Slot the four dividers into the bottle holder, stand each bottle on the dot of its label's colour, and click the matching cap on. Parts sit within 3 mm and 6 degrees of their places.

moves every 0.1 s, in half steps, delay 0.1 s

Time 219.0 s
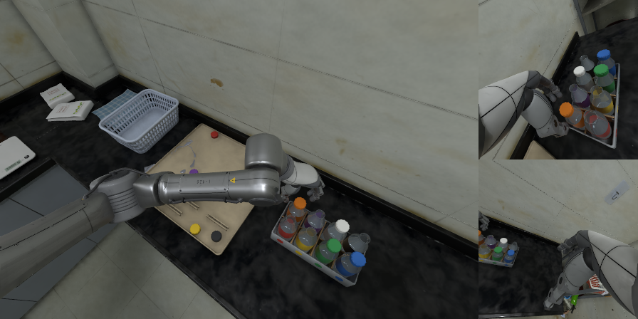C553 R569564228500600500582500558104t509490633i525612635m507613635r489613631e566541132 L536635318503600499402503482057t513486634i526412636m507412635r489456571e422606307

L408504549501494502500
L405512548498494501500
L407518548498494501500
L409520547501494502500
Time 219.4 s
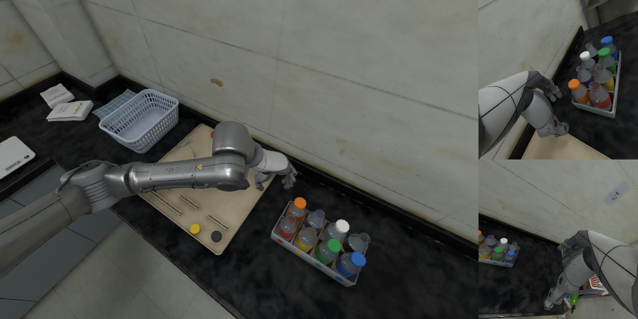C553 R569564228500600500582500558104t509490633i525612635m507613635r489613631e566541132 L517636328503600499403502478057t513486634i526412636m507412635r489456571e403605310

L409524547501494502500
L409526547501494502500
L411526546501492502500
L411526546499492503500
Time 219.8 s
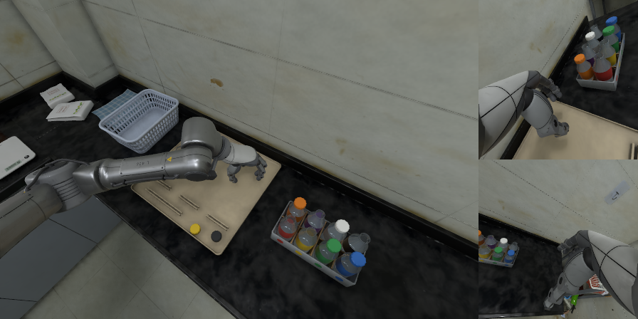C553 R569564228500600500582500558104t509490633i525612635m507613635r489613631e566541132 L497642339502600500404502473057t513486634i526412636m507412635r489456571e385603310

L411528546499494503500
L411526546501494502500
L410528544501492502500
L410528544501494502500
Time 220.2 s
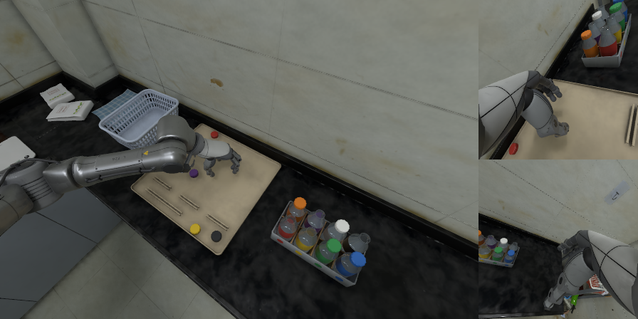C553 R569564228500600500582500558104t509490633i525612635m507613635r489613631e566541132 L478648349501600499405501468057t513486634i526412636m507412635r489456571e370600307

L413530545501494502500
L416528544
L426528536501496502500
L438524529
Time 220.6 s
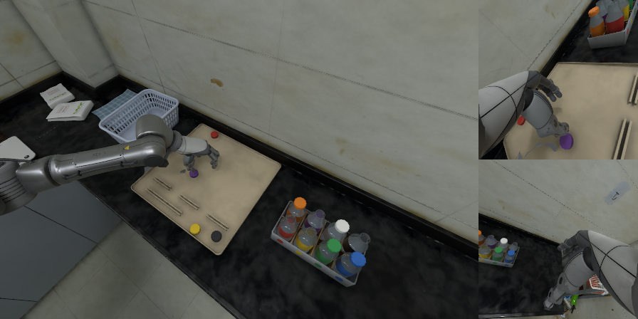C553 R568564228500600500582500558104t509490633i525612635m507613635r489613631e566541132 L459655359500600499407500464057t513486634i526412636m507412635r489456571e360596305

L456520520
L477514511
L488508503
hold
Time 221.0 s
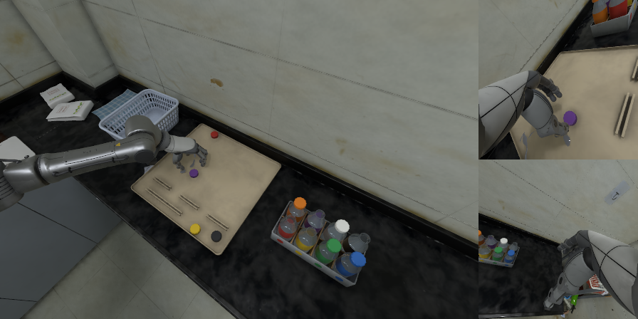C553 R568564228500600500582500558104t509490633i525612635m507613635r489613631e566541132 L451659363500600499407500464057t513486634i526412636m507412635r489456571e357596304

L499496498502498499500
hold
L500498496500500500500
hold
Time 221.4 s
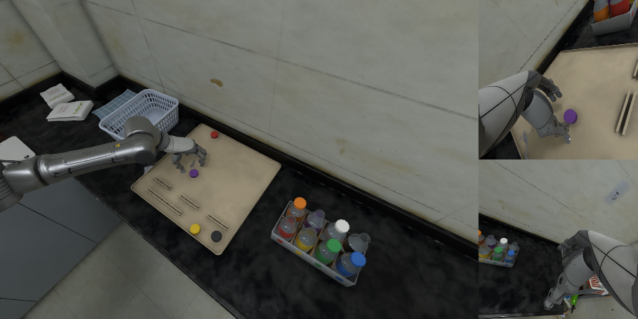C553 R568564228500600500582500558104t509490633i525612635m507613635r489613631e566541132 L451659363500600500407500463057t513486634i526412636m507412635r489456571e357596304

hold
L499510498t500498500i500502500m500502500
L499524498t501495500i500505500m500505500
L499540496i500505500
L497548497t501496500i500505500m500505500
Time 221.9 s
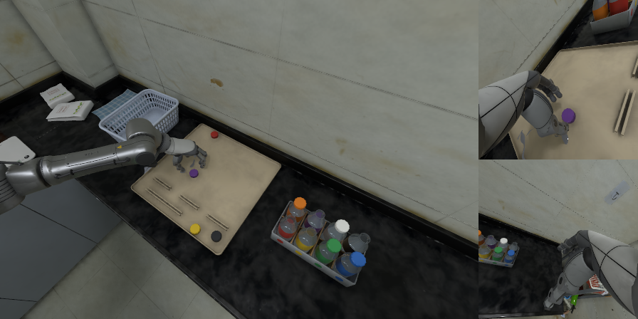C553 R568564228500600500582500558104t509490633i525612635m507613635r489613631e566541132 L451663363500600499407500463051t513483634i526416636m507416635r489456571e358599303

L499542496t501496500i500505500m500505500
L499526498i500505500m500505500
L499512496t500497501i500506500m500505500
L499502496t500497501i500506500m500505500
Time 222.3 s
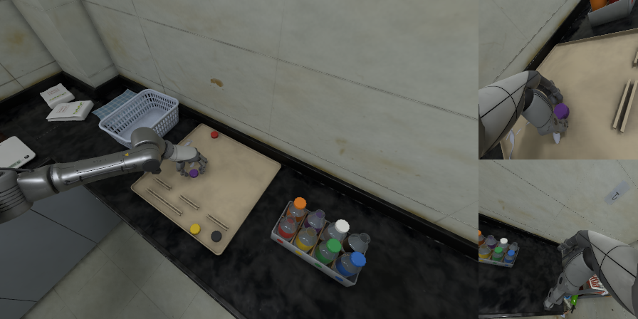C553 R569564228500600500582500558104t509490633i525612635m507613635r489613631e566541132 L451671363500600499407500463040t514478634i526422636m507422635r489456571e360602301

Lt501496500i500506500m500505500
Lt501495500i500506500m500505500
Lt501495500i500506500m500505500
Lt500500499i500506500m499500500
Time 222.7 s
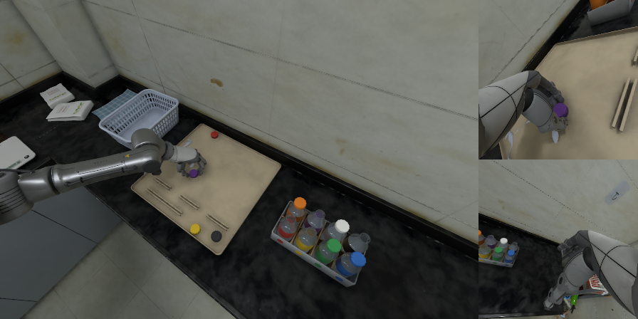C553 R568564228500600500582500558104t509490633i525612635m507613635r489613631e566541132 L451672362500600499407500463030t514475634i526430636m507428636r489456571e360602301

Lt500498500i500501500m500501500
Lt501487497i499505498m500506498r500500499
Lt502477495i498508497m500510497r500500497
Lt502480495m500508497
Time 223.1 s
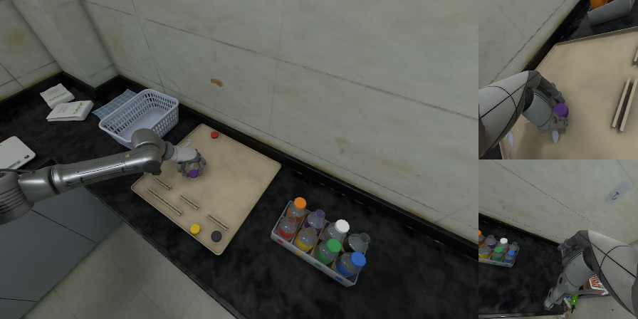C553 R568564228500600500582500558104t509490633i525612635m507613635r489613631e566541132 L451672363500600499407500463027t515474634i526432636m507429635r489456571e360602301

Lt502479495i498510497m500510496r500500497
Lt502480495r500500497
L499494498t502480495r500500497
L501482497t502479494m499510496r500499497
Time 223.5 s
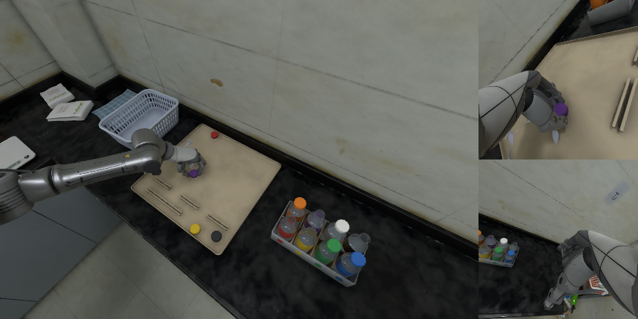C553 R568564228500600500582500558104t509490633i525612635m507613635r489613631e566541132 L451672362500600499407500463026t515473634i526432635m507429635r489456567e360602301

L505466496t502479494r500499497
L516450487t502478494r500499497
L536438477t502478494i498511497m500511496r500499497
L558434466t502476493i498512496m500512495
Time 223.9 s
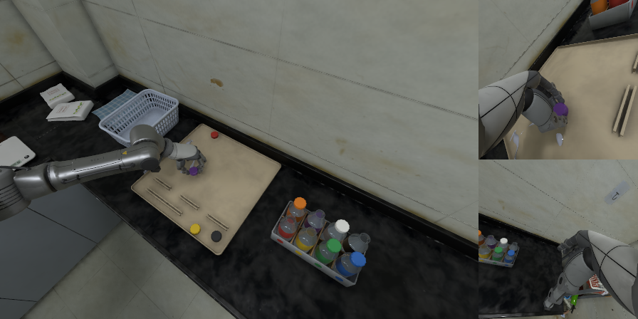C553 R568564228500600500582500558104t509490633i525612635m507613635r489613631e566541132 L454664361500600500407500463026t515473634i526432635m506429635r489455563e359599303

L575438455500502500500t502474492i498513496m500513495r500499498
L585446449t502472491i498514495m500514494
L587450448t502472491
L591456447499502498500t502472491
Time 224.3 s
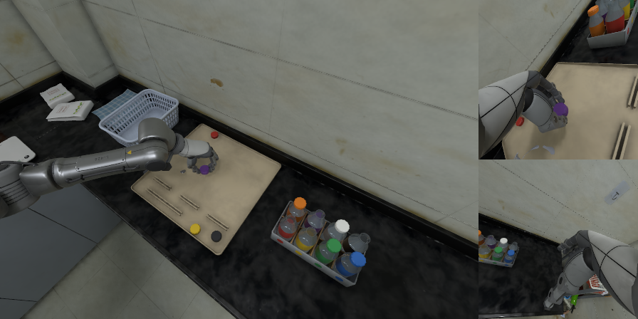C553 R569564228500600500582500558104t509490633i525612635m507613635r489613631e566541132 L470652352500600500407500464025t515473634i526432635m507429635r489454560e368600306

L591460447t502472491
L593464446499504498500t502472491
L593466446t502472491
L595468445499502498500t502472491
